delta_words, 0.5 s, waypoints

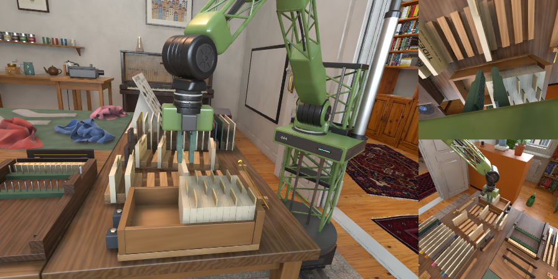R -42 232 510, 0 100 0, 98 0 20, 16. Base. Camera 346, 2 31 95, 100 -7 0

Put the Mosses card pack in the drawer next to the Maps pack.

R left 16 down 15 away 113 ccw 2 B500500500
